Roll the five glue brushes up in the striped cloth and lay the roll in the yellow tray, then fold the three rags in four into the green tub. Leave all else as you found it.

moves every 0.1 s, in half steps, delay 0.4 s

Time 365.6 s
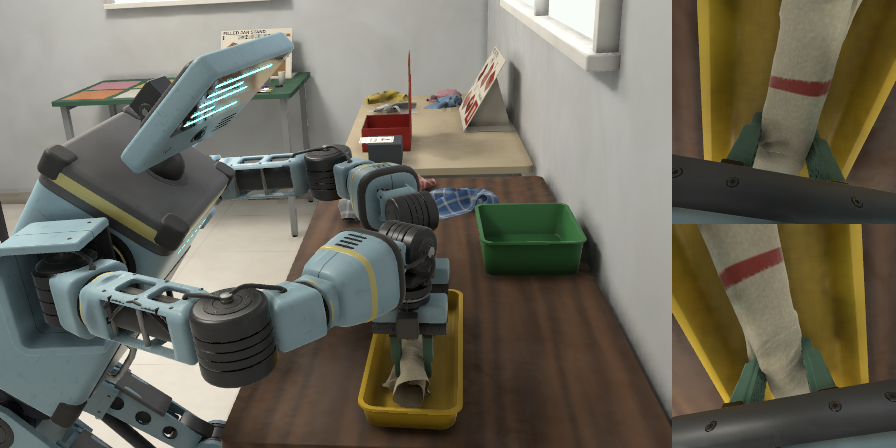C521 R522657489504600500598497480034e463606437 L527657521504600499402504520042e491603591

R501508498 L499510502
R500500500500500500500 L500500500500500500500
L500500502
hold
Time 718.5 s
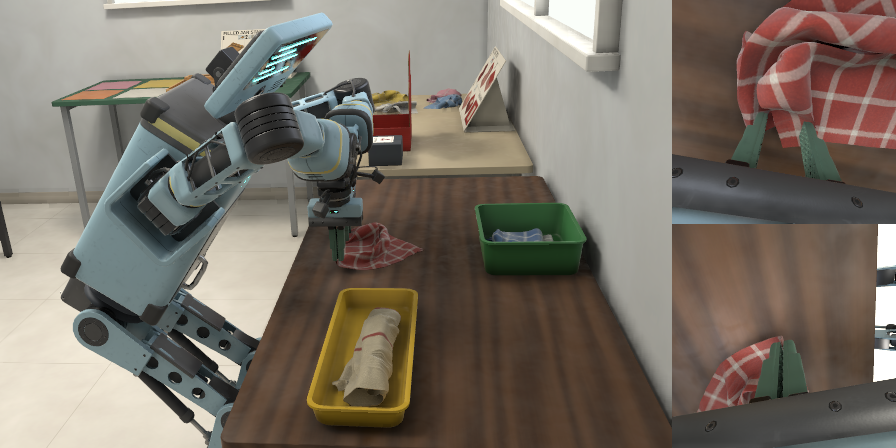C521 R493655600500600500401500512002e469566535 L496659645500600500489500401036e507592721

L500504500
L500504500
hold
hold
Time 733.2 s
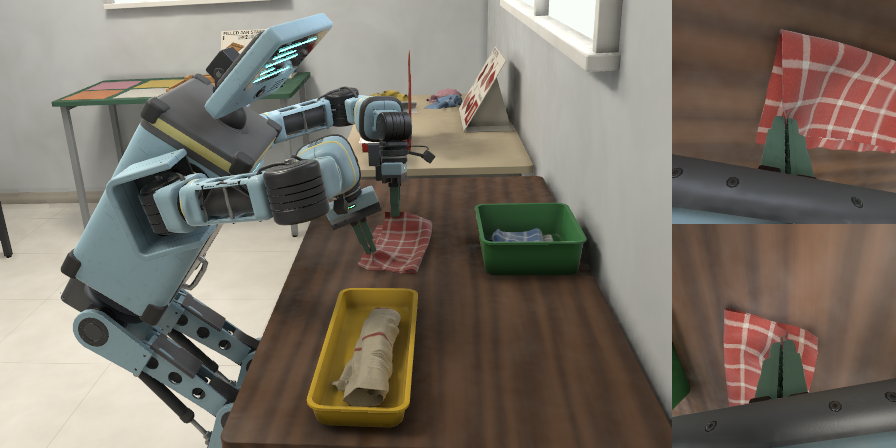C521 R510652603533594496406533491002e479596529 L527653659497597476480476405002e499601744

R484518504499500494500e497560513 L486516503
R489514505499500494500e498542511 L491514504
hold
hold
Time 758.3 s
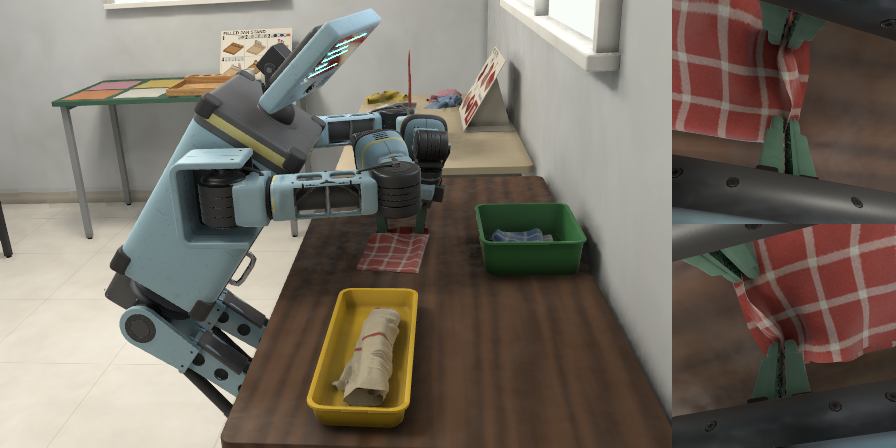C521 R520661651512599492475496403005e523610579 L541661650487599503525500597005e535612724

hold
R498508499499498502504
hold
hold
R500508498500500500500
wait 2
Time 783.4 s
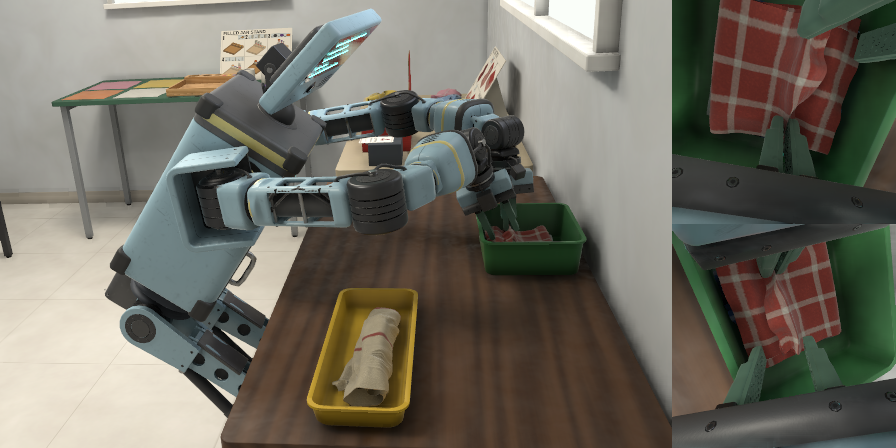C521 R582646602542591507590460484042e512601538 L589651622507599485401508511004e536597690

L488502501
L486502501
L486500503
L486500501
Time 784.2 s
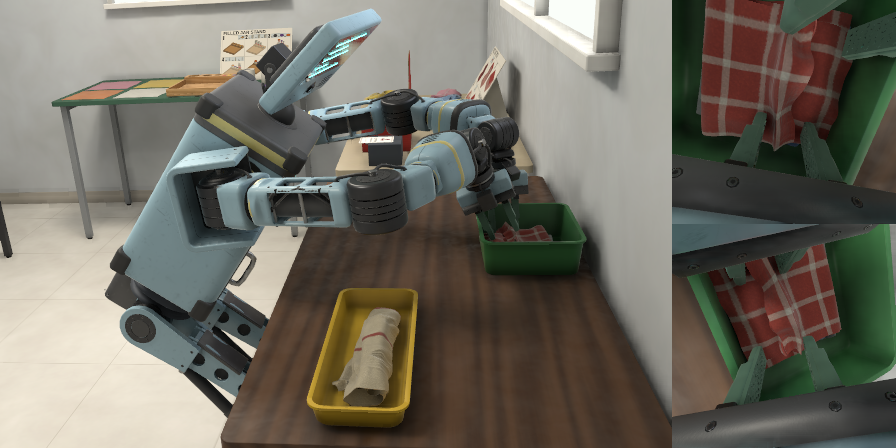C521 R582646602542591507590460484042e512601538 L586652623507599485401508511038e536596693

hold
R502498500502500508492 L500494500500500500493
R506496501502498516500 L502484500500500502500
R511492502504496526494 L506474501501500504493
R513492501505494532500 L508468500501500506500
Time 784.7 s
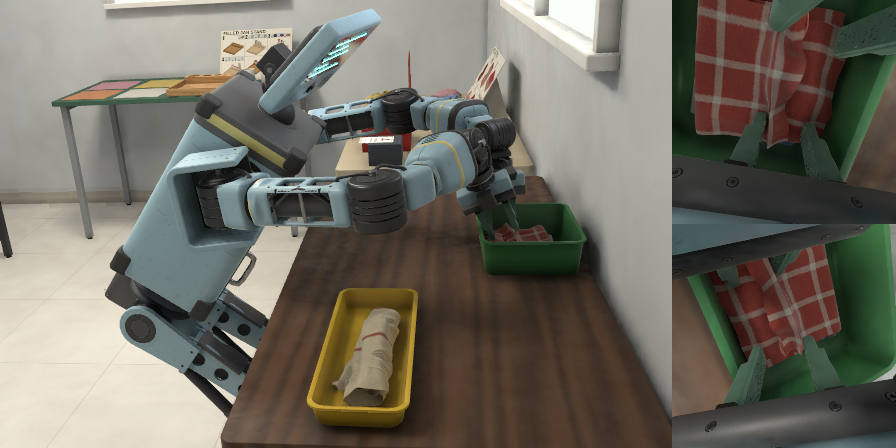C521 R582646602542591507590460484042e512601538 L584652623507599485401508511038e536596694

R520492499504494536500 L514470499501502506500
R528492497504494534500 L520476497500502508500
R528492497505496528500 L520482499500500508500
R520494497503498520500 L514488499501500506500
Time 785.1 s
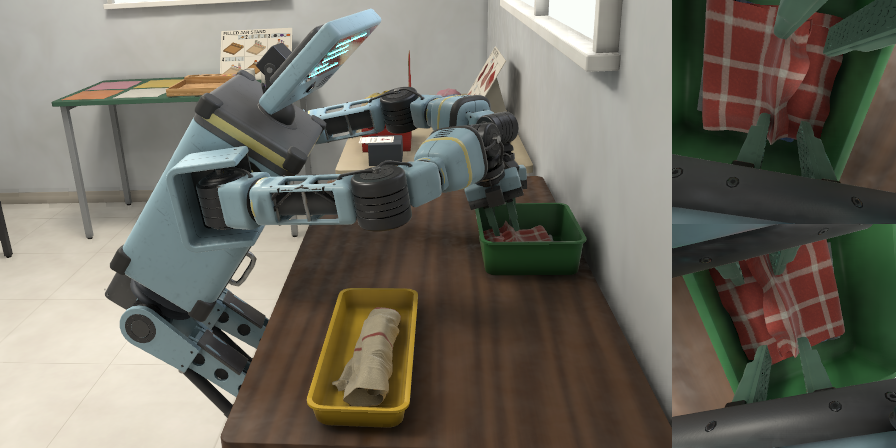C521 R584644602528595510595474485030e514601541 L585648623505599486401506511031e536595693

R510496498500498510500 L507492496
R504498499
R502500500500500500500
hold
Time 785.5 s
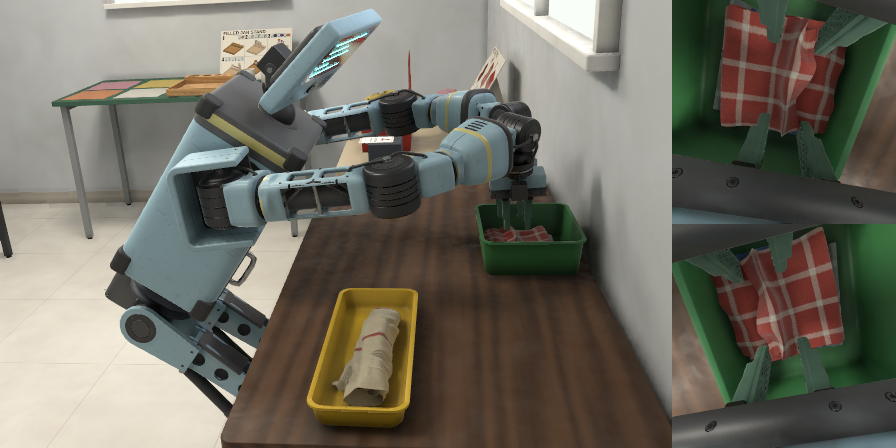C521 R589643602505599514599497488030e520600555 L589643622499599486401501511031e534595685

hold
R502506500500502500497 L504504501500500500496
R503512497 L508508500
R505520497 L512516499
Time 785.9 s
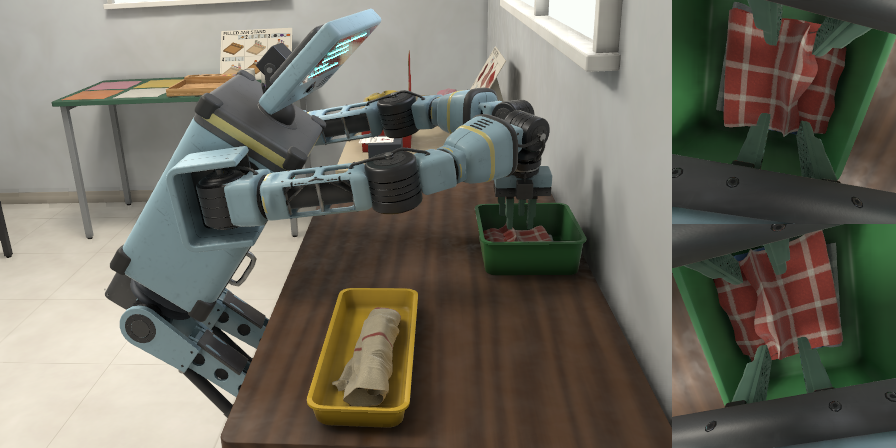C521 R590642602501599514599500489030e521600560 L590643622498599486401500512031e534595682

R506524499 L514520499
R504526499 L508524500
R502526500 L502524501
R500526500 L502526501
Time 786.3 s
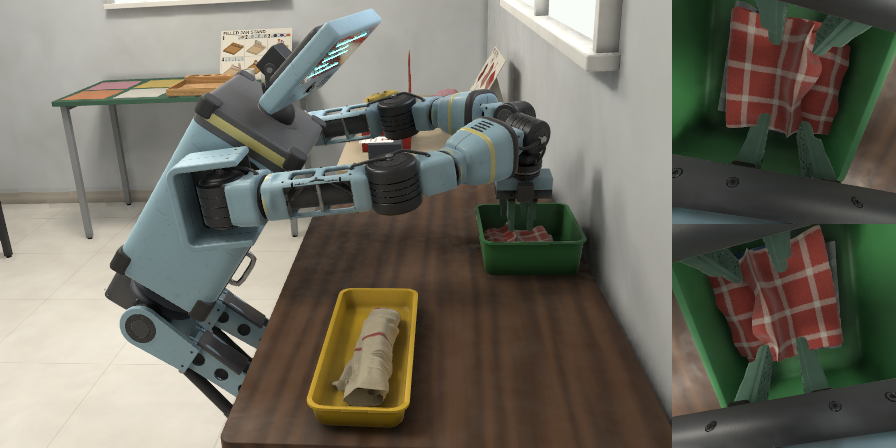C521 R590644602502599514599500488027e521601560 L591644622499599486401500512031e533596680

R500524500e501506498 L502526500
R500522500e499502496 L500522500
R502514500e497504497 L500514500
R500506500 L502508500
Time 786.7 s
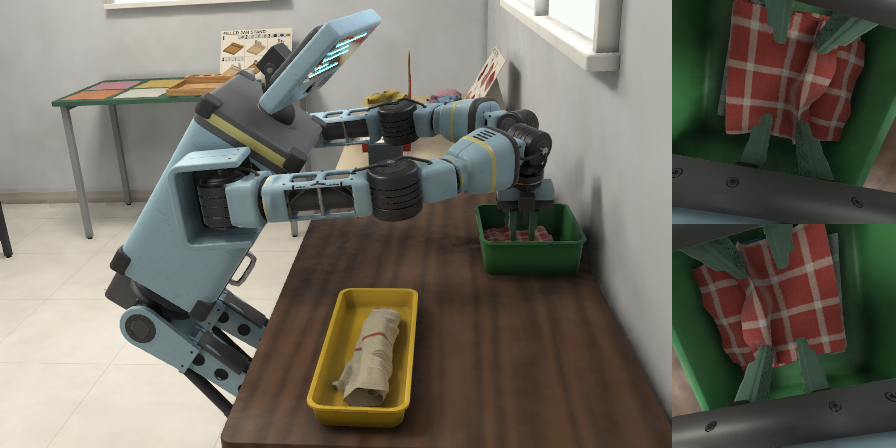C521 R591650602501599514599500488027e521604561 L592649622498599486401500512027e533599678

R500502500
hold
hold
hold
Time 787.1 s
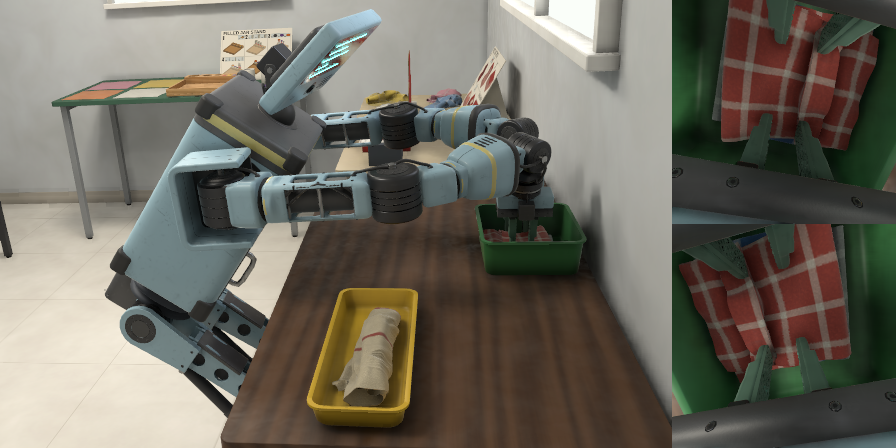C521 R591654602502599514599500488027e521605560 L593653622499599486401500512027e534601679

hold
R500502500
hold
L500502500
R500502500
hold
hold
R500504500 L500502500
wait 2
R502500500
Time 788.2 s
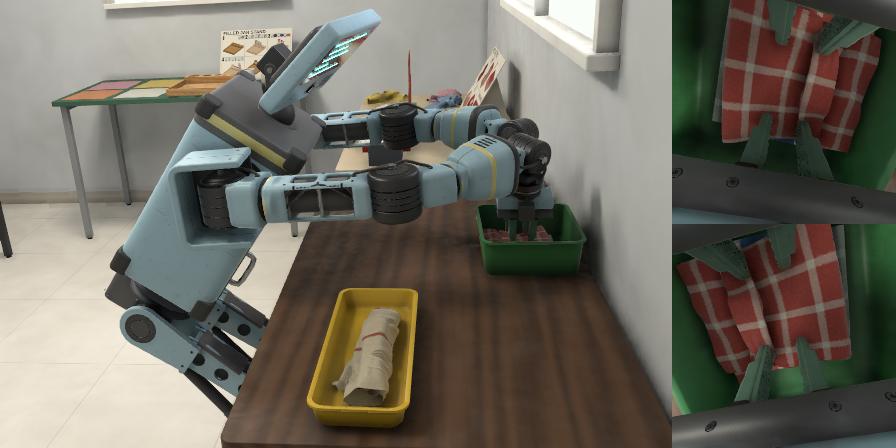C521 R591654602502599514599500488027e521605560 L593653622499599486401500512026e534602678

hold
hold
hold
R500504502 L500504498
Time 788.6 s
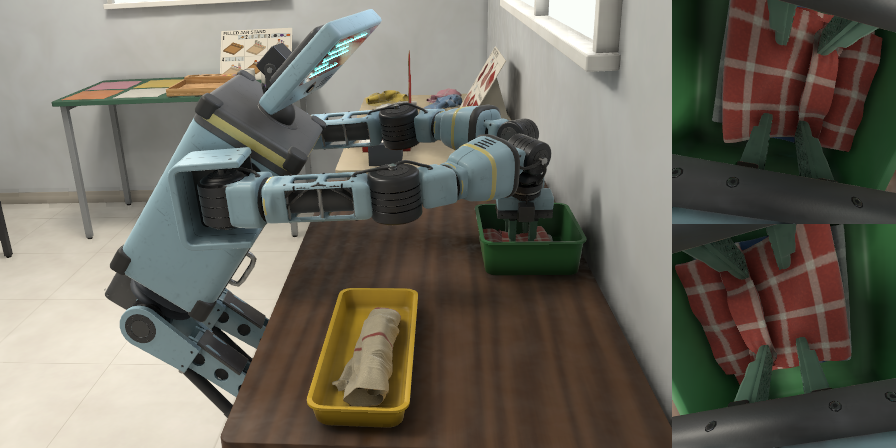C521 R591654602502599514599500488027e521605560 L593653622498599486401500512027e534602678

R500508502 L500506498
R500508500
R500504500 L500500500
hold
L500500500
R500502500 L500502500
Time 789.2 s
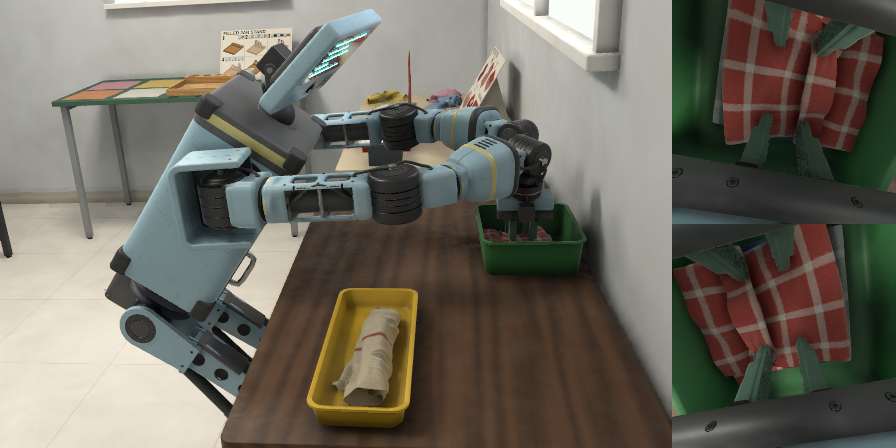C521 R591655602502599514599500488027e521606560 L593654622499599486401500512027e534602678

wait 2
R500502500
R500502500500500500523 L500500500500500500522
R496502501 L496502501
R492502502 L494502499
R492500500 L492500500
R492500500 L492500500
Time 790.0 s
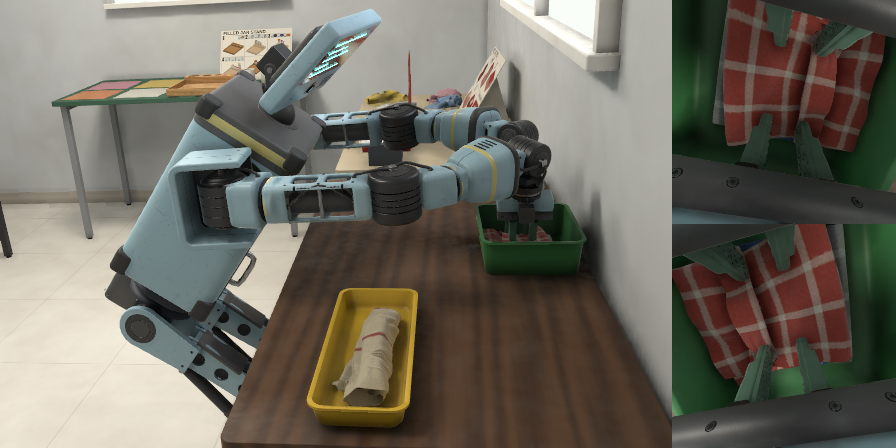C521 R591655602502599514599500488027e521606560 L593654622499599486401500512026e534602679

R492502502 L492502502
R492502502 L492502500
R496502501
R498502500 L498500500
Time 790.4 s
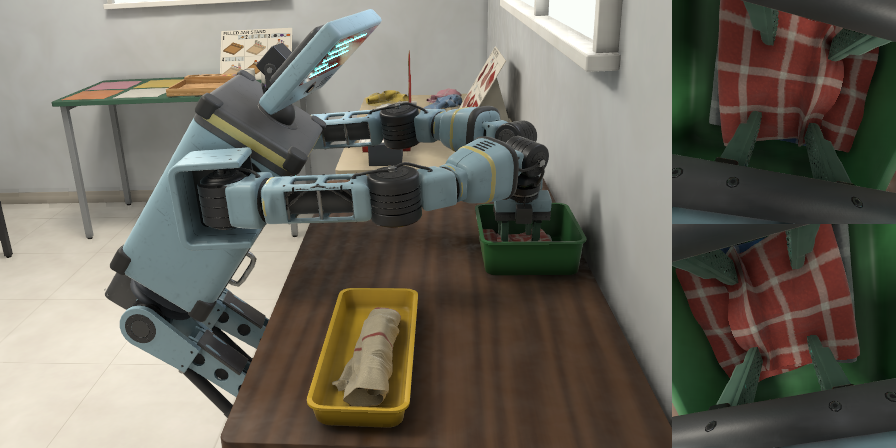C521 R590656602502599514599500488050e521606558 L591654622499599486401500512048e534602681

hold
hold
hold
hold
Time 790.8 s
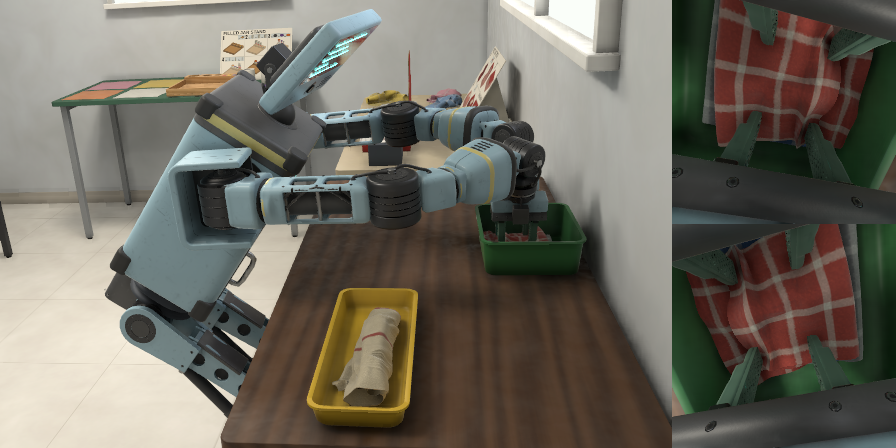C521 R588656602502599514599500488050e520606557 L590654622499599486401500512048e535601683

L500502500
hold
R500496500 L500496500
R500484498 L500484502
R499470496 L500470502
R497456497 L499458502
R495446497 L496448501
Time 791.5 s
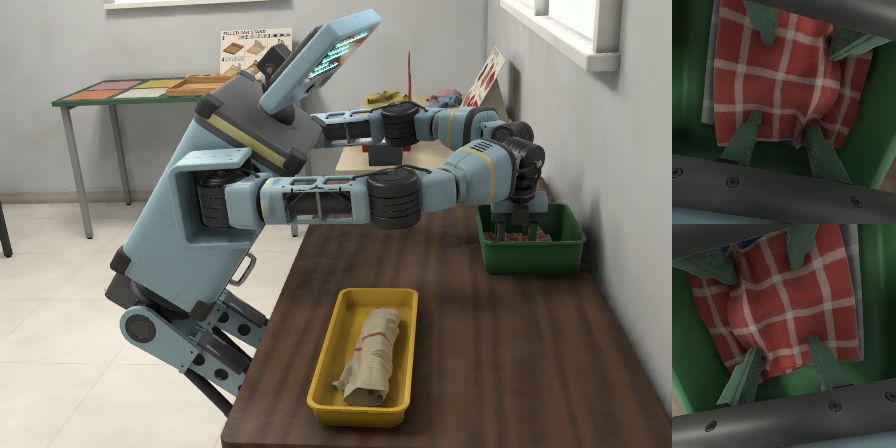C521 R588656602502599514599500488050e520606557 L590655622498599486401500512048e535601684

R494440499 L496444501
R494442499498500500500 L494444501
R494442501 L494444501
R494448501 L496448501
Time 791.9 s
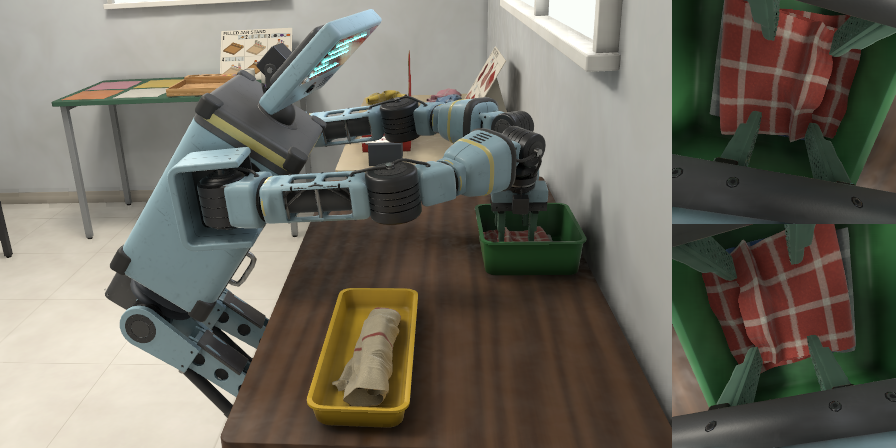C521 R588649602502599514599500488050e520604557 L590647623499599486401500512048e535599684

R494458501e496472501 L496460501
R496474501 L498474499
R498486500 L500488498498500500500
R500498500
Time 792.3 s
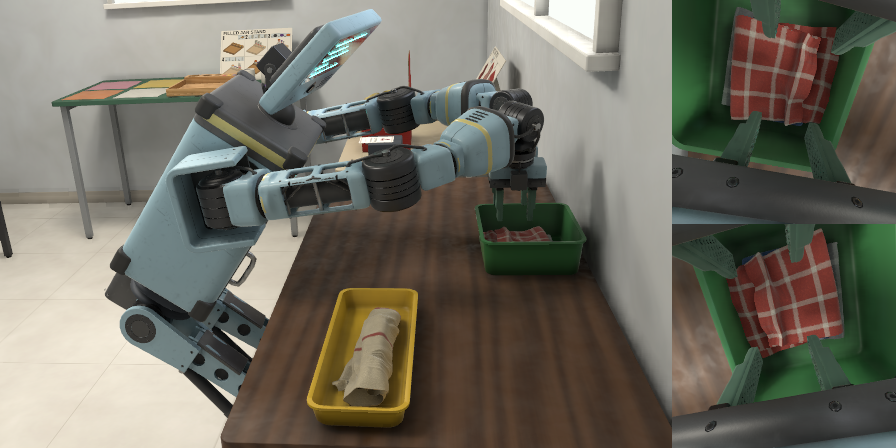C521 R587636602502599513599500488050e520598557 L588635623499599486401500512048e533593683

L500502502
hold
hold
R493492497500506500530 L494492508502492500531
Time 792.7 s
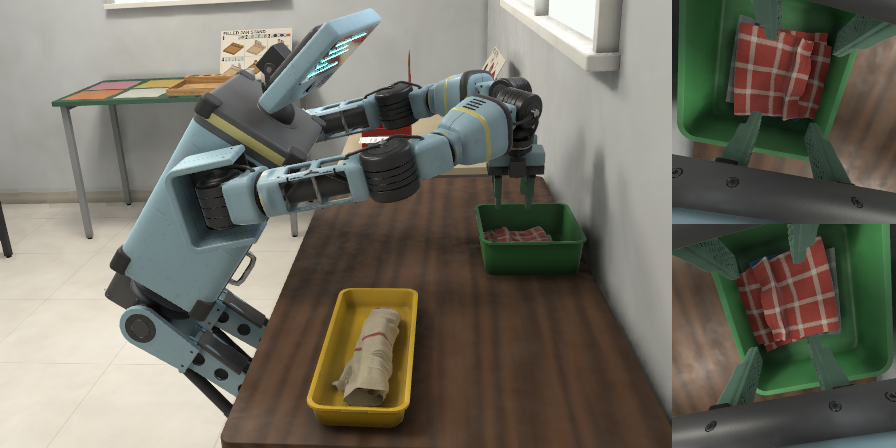C521 R586631602501599513599500488050e519593558 L588630623498599486401500512048e532590681

R484482493500514502500 L487484515502484501500
R472470488499524502500 L481472525503476503500e499472541
R466464486497530505500 L474466531505470503500
R459464485497534505500 L468464536505466503500
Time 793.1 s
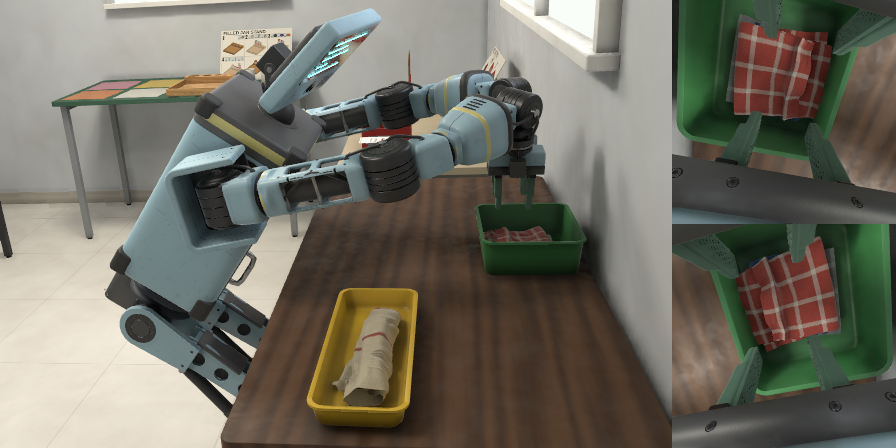C521 R586631602502599513599500488051e519594558 L588630623498599486401500511048e533590682

R456468488499534504500 L464468537503464503500
R448476488497534505500e478478460 L456474541505464503500
R441480487495534505500 L449478545505466503500
R433482487497534503500 L440482549505466503500
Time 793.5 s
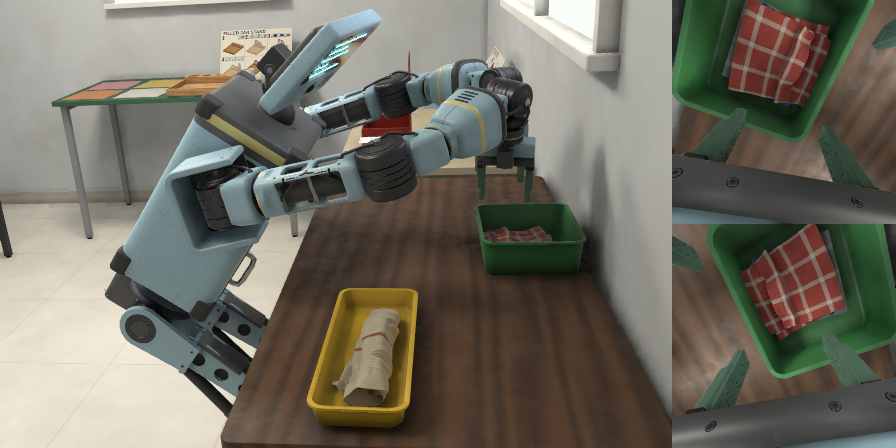C521 R580624599502599512595502469080e517591553 L583624629499599489400498491079e533585691

R428488490497534503500 L436488552505466503500e485476574
R426490491495534503500 L434490553505466503500e480474571
R426492491495534505500 L432490553505466503500e477476567
R424492491497534505500 L432490551504466501500e475478561
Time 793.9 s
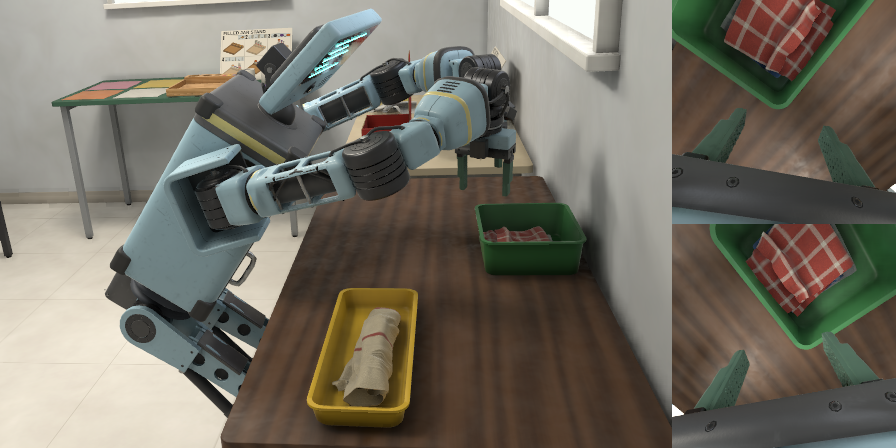C521 R568619596502600508584503445080e512587544 L573619638500600492406497465079e532579705

R423492489497536503500 L432492551505464503500
R423492489495536503500 L432492553505464503500e478494556
R428492490495534505500 L434492553507466503500e482504554
R443494493497528505500 L446492542504474501500e483500541
